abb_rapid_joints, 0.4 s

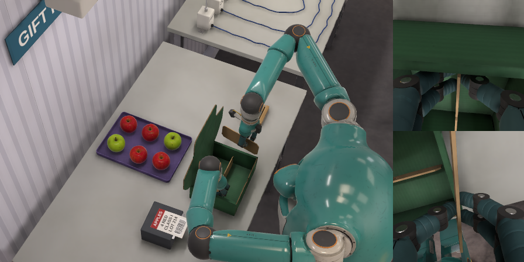R joints 89 81 -80 138 -87 82 8, 304 -242 155, -3 -7 -100, -37 -93 7, 0, tips 0 -9 145, 12 6 147, -12 6 146. L joints 89 28 -84 96 -91 65 74, 371 -77 58, -11 -24 -96, 98 -19 -6, 0, tips 0 9 145, 12 -6 147, -12 -6 147. Torso joints 480. Base. Camera 261 933 1763, 11 -59 -80, -97 -24 4
T_ROB_R: MoveAbsJ [89.3,81.1,-79.9,137.9,-86.7,82.0,7.6], vmax, fine, tool0;
T_ROB_R: g_MoveTo 0.0;
T_ROB_R: Set_thumb [0.0,-9.1,144.8];
T_ROB_R: Set_index [11.5,6.0,146.5];
T_ROB_R: Set_middle [-11.5,6.3,146.5];
T_ROB_L: MoveAbsJ [88.6,28.1,-83.5,96.1,-90.6,64.9,73.8], vmax, fine, tool0;
T_ROB_L: g_MoveTo 0.0;
T_ROB_L: Set_thumb [0.0,9.1,145.1];
T_ROB_L: Set_index [11.5,-6.2,146.6];
T_ROB_L: Set_middle [-11.5,-6.5,146.7];
Set_torso [480.2];
Set_base [0.0,0.0,0.0];

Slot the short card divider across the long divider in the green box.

T_ROB_R: MoveAbsJ [93.0,63.0,-80.5,130.3,-88.0,83.8,7.2], vmax, fine, tool0;
T_ROB_R: Set_thumb [0.0,1.5,140.1];
T_ROB_R: Set_index [11.5,-2.0,142.9];
T_ROB_R: Set_middle [-11.5,-0.9,143.3];
T_ROB_L: MoveAbsJ [88.6,28.2,-83.5,96.2,-90.7,64.9,73.9], vmax, fine, tool0;
T_ROB_L: Set_thumb [0.0,-0.1,140.8];
T_ROB_L: Set_index [11.5,1.2,143.3];
T_ROB_L: Set_middle [-11.5,1.1,143.3];
